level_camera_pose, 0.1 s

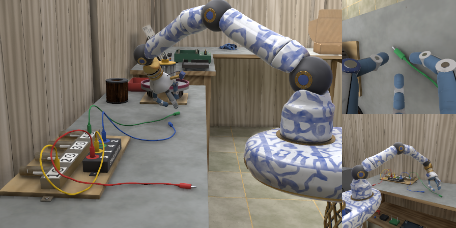R 7 378 1601, 40 79 47, -51 62 -60, 39, tips 0 -28 147, 24 14 147, -24 14 146. Base. Camera 441, 0 26 97, 100 0 0
R502594650540579547449562440039t500500500i500500500m500500500 B500500500

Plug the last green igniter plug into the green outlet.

R502600651540578548450562440039m501500500
